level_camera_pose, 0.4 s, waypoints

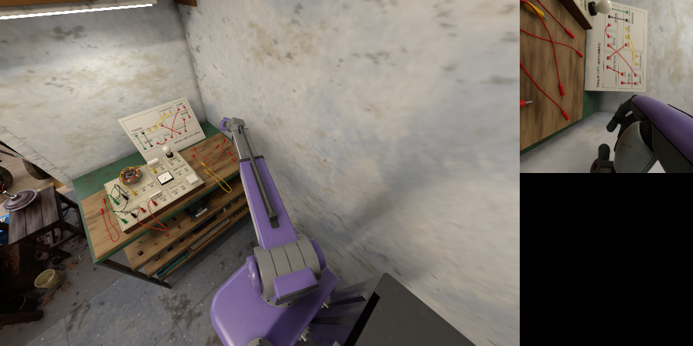R -188 651 911, 18 69 70, -95 -5 30, 6, tips 17 30 104, 18 66 105, 6 36 87, -9 32 78, -18 32 70. Base. Head -42 50. Camera 1673, 0 76 65, 100 0 0
R453663478518569570405495530006t500500500i500500500m500500500r500500500l500500500 B500500500 E500500

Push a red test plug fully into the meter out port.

R437688498519570569405495531006r500500499l500501501
